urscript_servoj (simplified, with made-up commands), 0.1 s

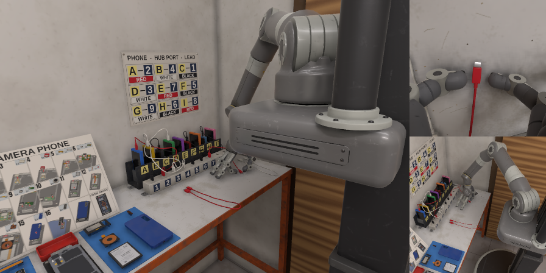R joints 52 71 20 85 -48 44 -89, 498 -342 784, -10 5 -99, 42 91 0, 27, tips 0 -26 158, 30 124 158, 0 24 160, -30 125 157. Torso joints 904. Base. Camera -153 535 1267, 68 -68 -27, -72 -70 -4
servoj([0.9077, 1.2436, 0.3544, 1.4761, -0.8308, 0.7667, -1.5600])
rq_move(209)
set_thumb([0.000, -0.026, 0.158])
set_index([0.030, 0.124, 0.158])
set_middle([0.000, 0.024, 0.160])
set_ring([-0.030, 0.125, 0.157])
set_torso([0.904])
set_base([0.000, 0.000, 0.0000])

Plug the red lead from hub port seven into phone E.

servoj([0.9072, 1.2451, 0.3538, 1.4745, -0.8311, 0.7667, -1.5598])
rq_move(229)
set_thumb([0.000, -0.020, 0.158])
set_index([0.030, 0.126, 0.157])
set_middle([0.000, 0.020, 0.160])
set_base([0.000, 0.000, -0.0001])
